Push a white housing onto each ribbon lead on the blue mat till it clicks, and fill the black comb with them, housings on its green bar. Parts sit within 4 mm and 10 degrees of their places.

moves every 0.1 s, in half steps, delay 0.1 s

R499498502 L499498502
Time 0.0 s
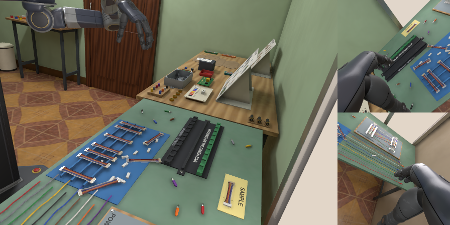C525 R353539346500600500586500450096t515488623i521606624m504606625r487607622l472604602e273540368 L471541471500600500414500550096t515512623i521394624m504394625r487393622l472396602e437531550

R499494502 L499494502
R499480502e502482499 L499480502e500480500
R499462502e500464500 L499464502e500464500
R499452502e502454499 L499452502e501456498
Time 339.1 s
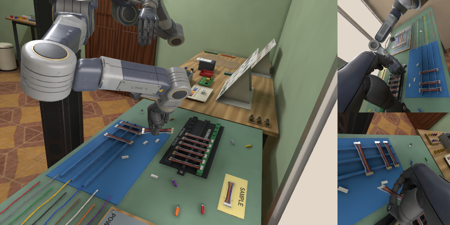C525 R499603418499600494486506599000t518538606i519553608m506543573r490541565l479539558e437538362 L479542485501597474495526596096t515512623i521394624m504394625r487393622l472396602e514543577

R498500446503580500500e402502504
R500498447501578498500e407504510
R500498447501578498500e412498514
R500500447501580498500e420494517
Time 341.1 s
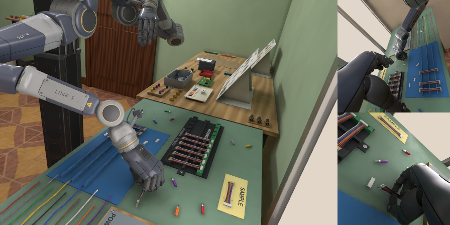C525 R499621377500600500593499464000t518538606i519553608m506543573r490541565l479539558e402543371 L479542485501597474495526596096t515512623i521394624m504394625r487393622l472396602e514543577

hold
hold
hold
hold
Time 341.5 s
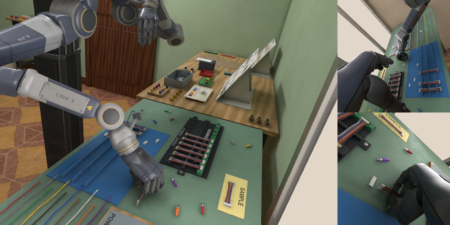C525 R499622377500600500593499464000t518538606i519553608m506543573r490541565l479539558e402545371 L479542485501597474495526596096t515512623i521394624m504394625r487393622l472396602e513544577

R500498500
R503498500
R503498500
R503498500
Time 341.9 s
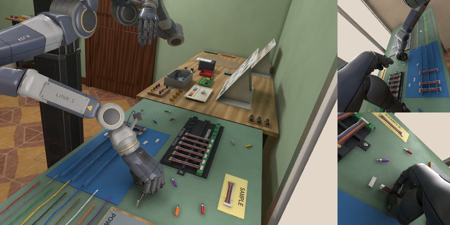C525 R500622377500600500593499464000t518538606i519553608m506543573r490541565l479539558e402545371 L479542485501597474495526596096t515512623i521394624m504394625r487393622l472396602e513544577

hold
hold
hold
R503498500
R507498498
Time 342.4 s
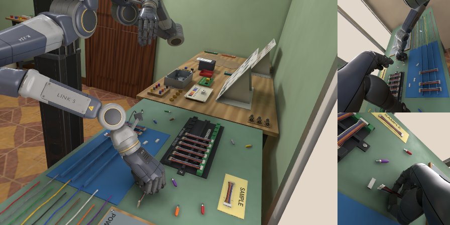C525 R500622377500600500593500464000t518538606i519553608m506543573r490541565l479539558e403545371 L479542485501597474495526596096t515512623i521394624m504394625r487393622l472396602e513543577

R508500499t500498500i500502500
R508500499t500497500i500503500
R508498499t500495500i499505500
R507498498t500491500i499511500
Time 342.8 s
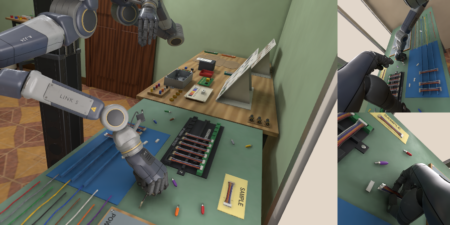C525 R502622376500600500593500464000t518536606i519555608m506544573r490541565l479539558e405545370 L480542485501597474495526596096t515512623i521394624m504394625r487393622l472396602e514543577

R504498498t500492501i499511500m500500501r500500501l500500501
R503498500i499508500
Rt500498500m500500501
hold
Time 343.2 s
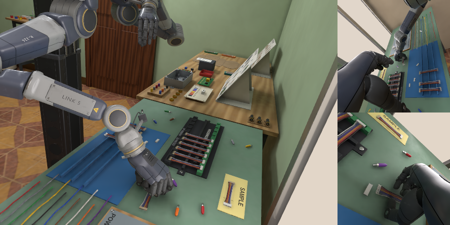C525 R504622376500600500593500464012t518528607i518566608m506543574r490541566l479539559e406545369 L479542485501597474495526596096t515512623i521394624m504394625r487393622l472396602e514543577

hold
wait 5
R498498509501494498500t500502499i500498499
R498498516501488498500t500506498i501495498m500500498r500500499l500500499
R497498520498486499500t500502499i500498499m500500501r500499500l501500500
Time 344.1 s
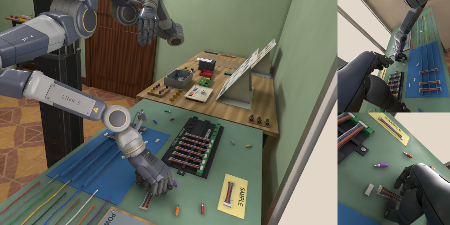C525 R504622377501600500595499469010t518529606i518565607m506543573r490541566l478539559e406544369 L479542485501597474495526596096t515512623i521394624m504394625r487393622l472396602e514543577

R498500519498486499500t500505498i500495498m500500498r500500498l501500499
R499500512t500498501i500501501m500500501r500500501l500500501
R499502504
hold
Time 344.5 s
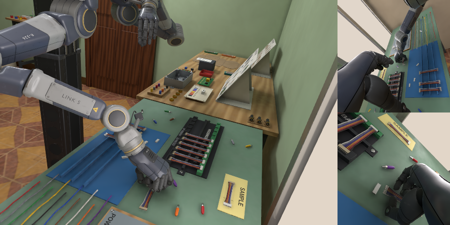C525 R504622380501600500597499475007t518531605i518563607m506543573r490540565l479539559e406542368 L479542485501597474495526596096t515512623i521394624m504394625r487393622l472396602e513543577

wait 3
R499500502
hold
Ri499500501
R499500502500498500500
Ri499501501
hold
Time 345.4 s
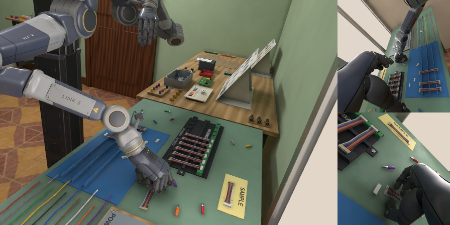C525 R504623380501600500597499475010t518529606i518564607m506543574r490540566l478539560e407543368 L479542485501597474495526596096t515512623i521394624m504394625r487393622l472396602e513543577

Rt500504500i500496500
Rt500505500
Ri501495500
Ri501496500
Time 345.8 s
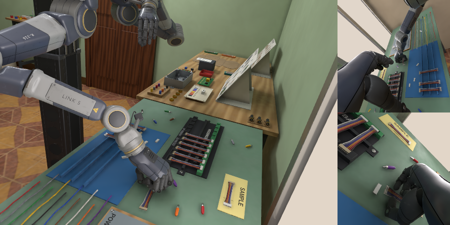C525 R504623380501600500597499475005t518533606i518561607m506543574r490540566l478539560e407542368 L479542485501597474495526596096t515512623i521394624m504394625r487393622l472396602e513544577

R497500500
Rt500498500i499500500
Rt501505497i501494497m500500499r500500498l501500499
Rt502514493i503486492m500500497r500500497l501500497
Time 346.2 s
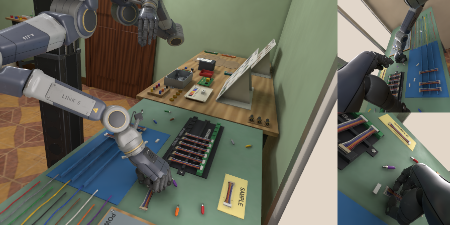C525 R504623380501600500597499475003t518533606i518559608m506543574r490540566l478539560e407542368 L479542485501597474495526596096t515512623i521394624m504394625r487393622l472396602e513544577

Rt502519489i504481488
Ri504482489m500500497r500500497l501500497
Rm500500497r500500497
Rt502517490i504483490m500500497l500500498
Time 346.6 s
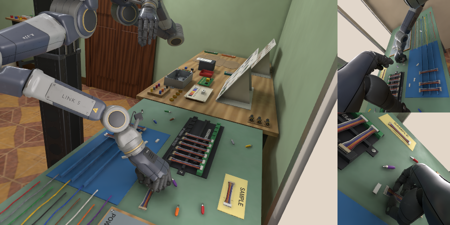C525 R504623380501600500597499475003t518534606i518559608m506543571r490540563l479539557e407542368 L479542485501597474495526596096t515512623i521394624m504394625r487393622l472396602e514543577

Rt502516491i504484491m500500497r500500497l500500498
R499498502t501515491i503485491m500500497l500500498
R499496502t501514492i503486492m500500497r500501497l500501498
Rt501512493i503488493m500500497r500501497l500501498
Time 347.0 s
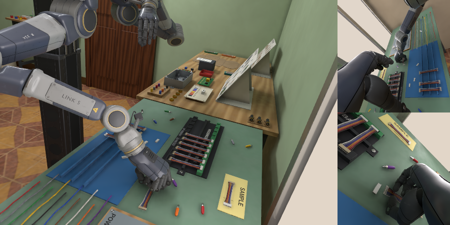C525 R504623380501600500597499475003t518534607i518559608m506544567r490540560l479540554e407542368 L479542485501597474495526596096t515512623i521394624m504394625r487393622l472396602e514544577

Rt500507496i501492496m500500497l500501498
Rt500504498i500494497m500501498r499501498
Rl500501499
Rm500501499r500502499
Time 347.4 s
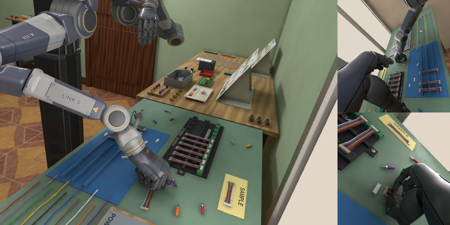C525 R504622380501600500597499475003t518533607i518559608m506544563r490541556l478541551e407542368 L479542485501597474495526596096t515512623i521394624m504394625r487393622l472396602e514543577

Ri501495497
Rr500501500
R499494502
R496492502500502500500i501496498m500500501
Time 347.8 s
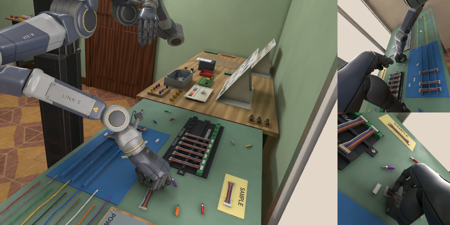C525 R504622380501600500597499475004t518533607i518558608m506545562r490543556l478542551e407542368 L479542485501597474495526596096t515512623i521394624m504394625r487393622l472396602e514543577

R485492504500512500500
R475494506502522501500
R482498504502516501500
R493504502497506500500
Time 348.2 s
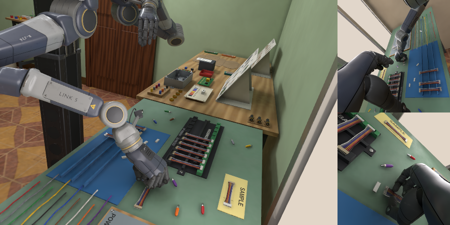C525 R501621381501600501594499466004t518533607i519559608m506545563r490543556l478542551e402546372 L479542485501597474495526596096t515512623i521394624m504394625r487393622l472396602e514543577

R498506503488500506500
R501504506478500509500
R502500507476500509500e524528501
R500498507476500509500
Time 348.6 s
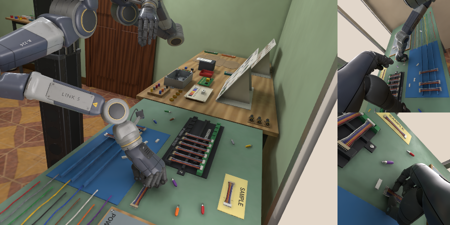C525 R500622380497600492594500465004t518533607i519559608m506545563r490543556l478542551e404550373 L480542485501597474495526596096t515512623i521394624m504394625r487393622l472396602e513544577

R499498504484500505500
hold
hold
hold
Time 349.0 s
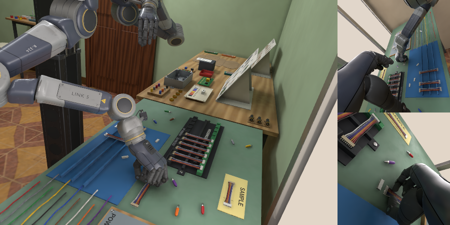C525 R500622381493598480593499464004t518533607i519559608m506545563r490543556l478542551e407553373 L480542485501597474495526596096t515512623i521394624m504394625r487393622l472396602e514543577

hold
hold
R504500508500496500500
R508500513500494500500
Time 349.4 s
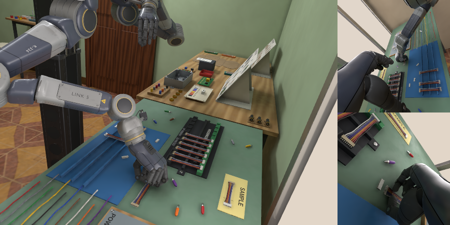C525 R500622381493598481593499465003t518533607i519558608m506545563r490543556l478542551e407553373 L479542485501597474495526596096t515512623i521394624m504394625r487393622l472396602e514543577

R506500512
R502500507
R499498504
R498498503
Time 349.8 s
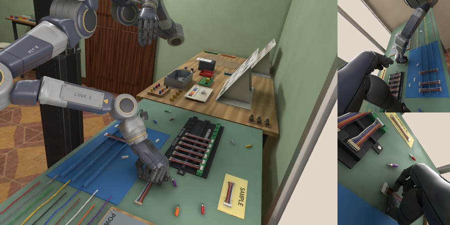C525 R502622383494598480594499467003t518533607i519558608m506545563r490543556l478542551e408554372 L480542485501597474495526596096t515512623i521394624m504394625r487393622l472396602e514543577

R498498503
R499498504
hold
hold
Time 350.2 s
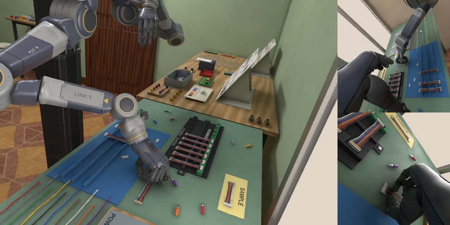C525 R502622383494598480594499467003t518533607i519558608m506545563r490543556l478542551e409554372 L479542485501597474495526596096t515512623i521394624m504394625r487393622l472396602e514543577

R500498503
R499498504
hold
R498498503
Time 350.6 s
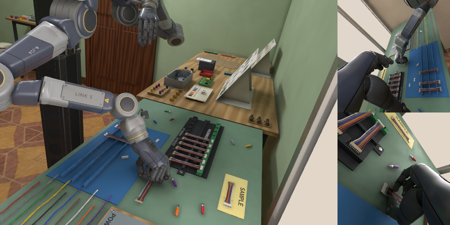C525 R502622384494598480594499467003t518533607i519558608m506545563r490543556l478542551e409555372 L479542485501597474495526596096t515512623i521394624m504394625r487393622l472396602e514543577

hold
R499498504
hold
R500496503
R500496503
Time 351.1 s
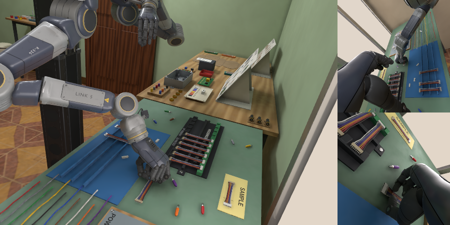C525 R502622384494598480594499467003t518533607i519558608m506545563r490543556l478542551e409555373 L479542485501597474495526596096t515512623i521394624m504394625r487393622l472396602e514543577

R499498504
hold
R498498503
hold
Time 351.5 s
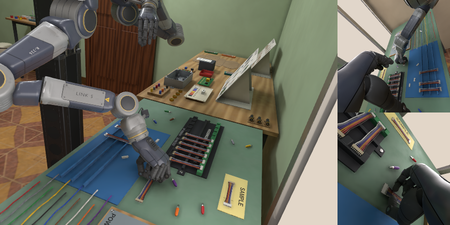C525 R502621385494598480594499467003t518533607i519558608m506545563r490543556l478542551e409555373 L479542485501597474495526596096t515512623i521394624m504394625r487393622l472396602e514543577

R500498503
R500500503
R499500504
hold
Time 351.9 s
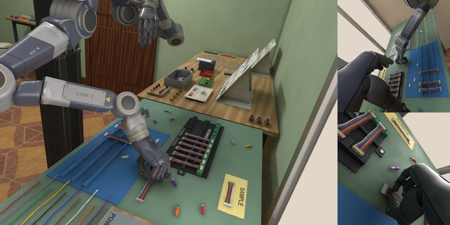C525 R503621385494598480594499467003t518533607i519558608m506545563r490543556l478542551e410555373 L479542485501597474495526596096t515512623i521394624m504394625r487393622l472396602e514543577

R499500502
hold
hold
R502498511
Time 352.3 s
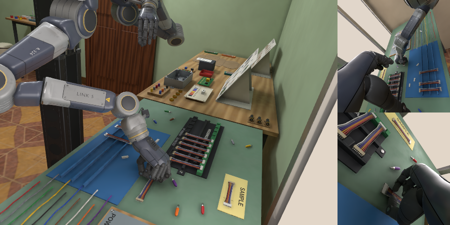C525 R503622385494598480594499467003t518533607i519558608m506545563r490543556l478542551e410556373 L479542485501597474495526596096t515512623i521394624m504394625r487393622l472396602e514543577

R504498521501500498500
R506498525
R506500525501502498500
R506500525
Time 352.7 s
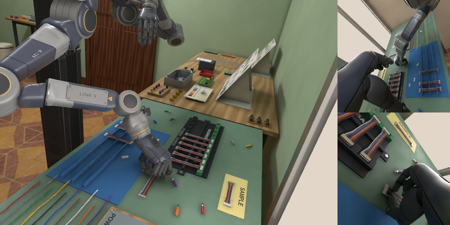C525 R504622389494598481594499467003t518533607i519558608m506545563r490543556l478542551e411558373 L479542485501597474495526596096t515512623i521394624m504394625r487393622l472396602e514543577

R506500525503502500500e517510500
R506498525
R506498522501500498500
R506500525501500498500
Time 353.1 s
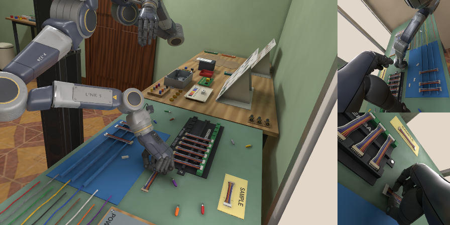C525 R506622395495598483594499466003t518533607i519558608m506545563r490543556l478542551e414561374 L480542485501597474495526596096t515512623i521394624m504394625r487393622l472396602e514543577

R506500525501502498500
R504498518501502498500
R503498512
R500500507t502505498i501495498
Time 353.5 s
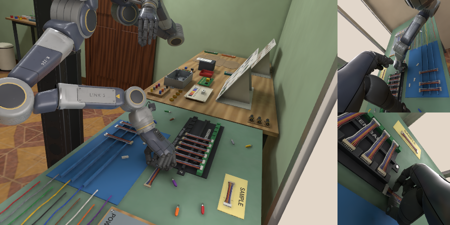C525 R507622399496599484594498465003t518533607i519558608m506545563r490543556l478542551e417564376 L479542485501597474495526596096t515512623i521394624m504394625r487393622l472396602e514543577

hold
hold
R499498502
Rt501504498i500497498
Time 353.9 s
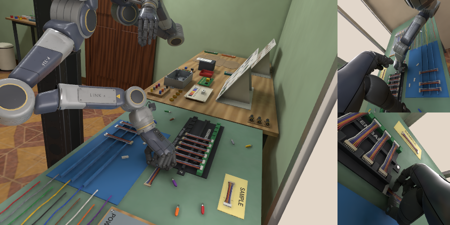C525 R507622399496599484594498465003t518533607i519558608m506545563r490543556l478542551e417564376 L479542485501597474495526596096t515512623i521394624m504394625r487393622l472396602e514543577

Rt500501499i500499499
Rt500499500i500501500
Rt500498500i500502500
hold
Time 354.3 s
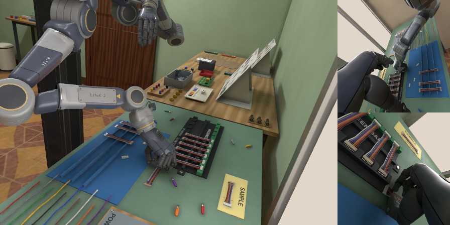C525 R507622399496599484594498465004t518533607i519559608m506545563r490543556l478542551e417564376 L479542485501597474495526596096t515512623i521394624m504394625r487393622l472396602e514543577

Rt499500500i500503500m500499504r500498503l500499501
R499500502501500498500t500501500m500500506r500498506l501498505
R498500499511500496500t500501500m500500506r500500505l500499504
R498500496520500493500i499500500m500500506r500500503l500499503
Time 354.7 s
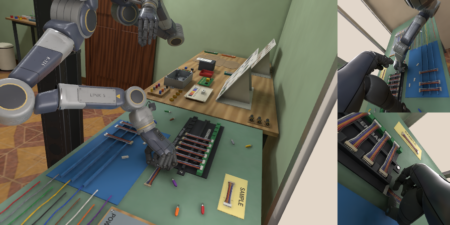C525 R507622400496599485594498465006t518532607i519562608m506544568r490541560l479540554e417564376 L480542485501597474495526596096t515512623i521394624m504394625r487393622l472396602e514543577

R496502492520500493500m500499505r500500502l500500502e472474491
R493502490518500493500r500500502e478468486
Rr500500502l501500502e487478490
R497500498m500500501r500500502
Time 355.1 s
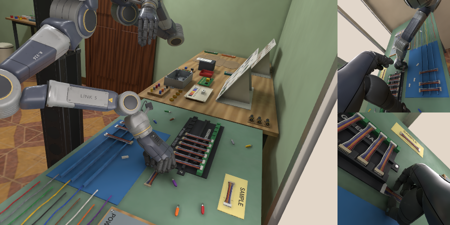C525 R507622398501600499594498465005t518532607i518562608m506543573r490541563l478540557e411559374 L479542485501597474495526596096t515512623i521394624m504394625r487393622l472396602e514544577

Rl500500502
Rr500499501
Rt500504500i501496500r500499502l500500502
Rt500505500i501495500
R499502502i501495500
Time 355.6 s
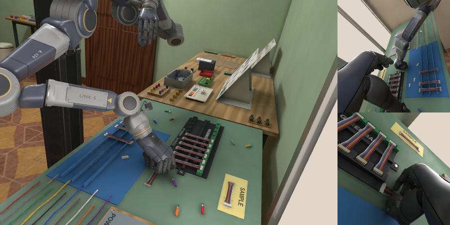C525 R507623398501600499594498465002t518534607i518560608m506543574r490540566l478539559e411558374 L479542485501597474495526596096t515512623i521394624m504394625r487393622l472396602e513544577

R499504502t500498499i500499499
R499506502t501506495i501492495m500500499r500500498l501500498
Rt502514491i503486491m500500497r500500497
Rt503520488i504482488r500500497l501500497
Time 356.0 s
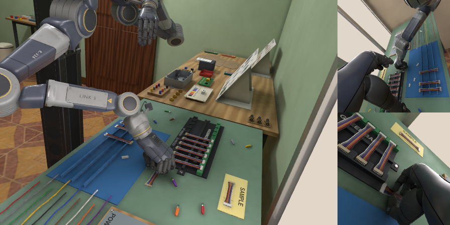C525 R507623398502600499594498465002t518534606i518558607m506543573r490540565l479539559e411559374 L479542485501597474495526596096t515512623i521394624m504394625r487393622l472396602e513544577

Ri504482489m500500497r500500497
R497504500m500500497r500500497l500500498
Rm500500497r500500497l500500498
Rm500500497r500500497l500500498
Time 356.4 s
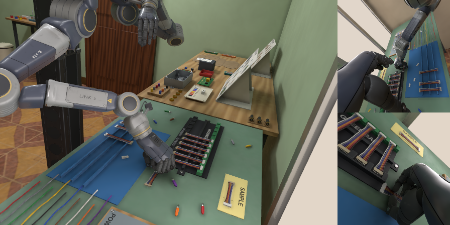C525 R507623398502600499594498465002t518534606i518558607m507543569r490540562l479540556e411559374 L479542485501597474495526596096t515512623i521394624m504394625r487393622l472396602e513544577

hold
Rm500500497r500501497l500501498
hold
Rm500500497l500501498
Rm500501498r499501498l500501498
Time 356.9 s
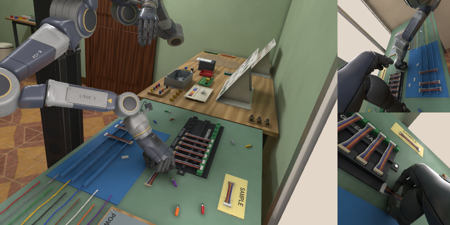C525 R507623398502600499594498465002t518534606i518558607m507543565r490541558l479541553e411559374 L479542485501597474495526596096t515512623i521394624m504394625r487393622l472396602e513544577

R499506504
R500506507
R501506508m500501499r500502499
R502506511
R502506514
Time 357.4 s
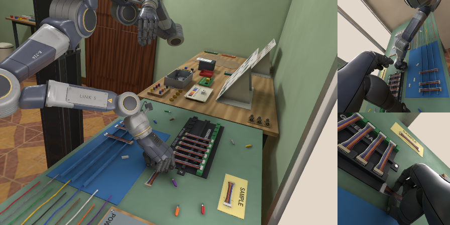C525 R507623398502600499593498464003t518534606i518558607m507545563r490542556l478541551e411559374 L479542485502597474495526596096t515512623i521394624m504394625r487393622l472396602e513544577

R502506517
R504504518
R504504521
R505504524
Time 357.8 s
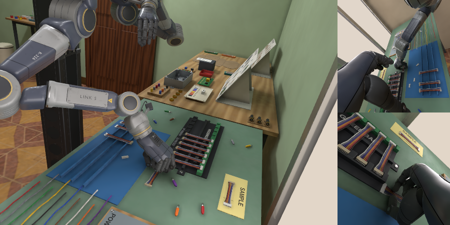C525 R507623398501600498593498464003t517534606i518558607m507545563r490543556l478542551e411560375 L479542484502597474495526596096t515512623i521394624m504394625r487393622l472396602e513544577

R505504524
R505504526
R506504525
R507502528
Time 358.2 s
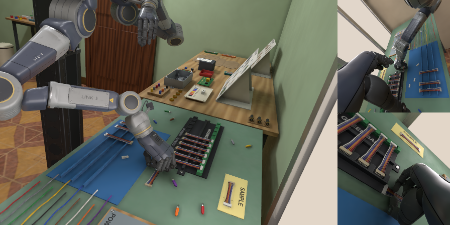C525 R507623399501600498593498464003t515534606i518559608m507545563r490543556l478542551e412561375 L479542484502597474495526596096t515512623i521394624m504394625r487393622l472396602e513544577

R507502530
R509502532
R507502528
R507502530
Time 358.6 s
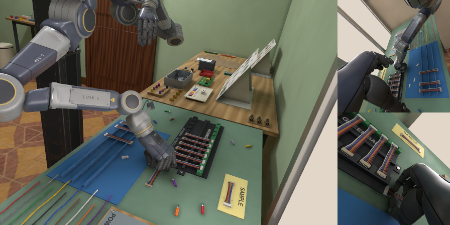C525 R508623400501600498593498463003t514534607i518559608m507545563r490543556l478541551e413562375 L479542484502597474495526596096t515512623i521394624m504394625r487393622l472396602e513544577

R509502534
R508502533
R508502533t507521487i505480487
R508502533
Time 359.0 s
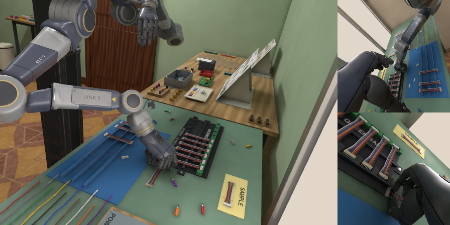C525 R508622401501600498593498463004t513534607i518559608m507545563r490543556l478541551e414563376 L479542484502597474495526596096t515512623i521394624m504394625r487393622l472396602e513544577

R508504536
R508502536
R507502538
hold
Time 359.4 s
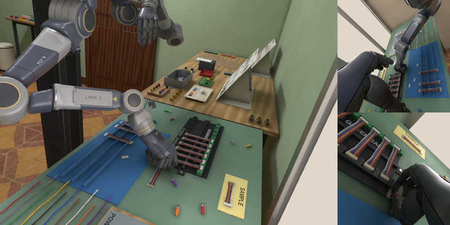C525 R509622402501600498593498463004t509534607i518559608m507545563r490543556l478541551e415563376 L479542484502597474495526597096t515512623i521394624m504394625r487393622l472396602e513544577

R506502532
hold
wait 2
R504502525
R500500520
